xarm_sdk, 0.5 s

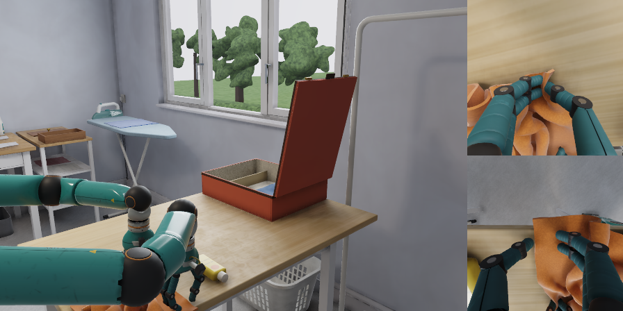R 564 -205 22, -4 -1 -100, -100 -7 4, 36, tips 0 -27 146, 12 25 146, -12 27 147. L 534 -21 18, -5 2 -100, 96 -26 -6, 0, tips 0 6 146, 12 -10 146, -12 -11 146. Base. Camera 106 -956 624, 62 74 -25, 76 -65 -1
right.set_servo_cartesian([564.3, -204.9, 22.1, 177.7, -0.3, -85.7])
right.set_gripper_position(242)
right.move_thumb(0.0, -27.1, 145.6)
right.move_index(11.5, 24.6, 146.4)
right.move_middle(-11.5, 27.3, 146.7)
left.set_servo_cartesian([534.4, -20.7, 18.2, -176.8, -0.2, 74.7])
left.set_gripper_position(0)
left.move_thumb(0.0, 6.0, 145.9)
left.move_index(11.5, -10.4, 146.5)
left.move_middle(-11.5, -10.5, 146.1)
base.move(0.0, 0.0, 0.0)

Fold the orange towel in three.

right.set_servo_cartesian([564.0, -204.7, 30.9, 179.1, -0.1, -85.7])
right.set_gripper_position(305)
right.move_thumb(0.0, -32.1, 145.6)
right.move_index(11.5, 30.7, 146.7)
right.move_middle(-11.5, 30.4, 146.8)
left.set_servo_cartesian([534.5, -19.9, 15.3, -176.8, -0.2, 74.7])
left.move_thumb(0.0, -22.6, 127.4)
left.move_index(11.5, 12.8, 135.0)
left.move_middle(-11.5, 10.7, 135.8)
base.move(0.1, 0.1, 0.0)
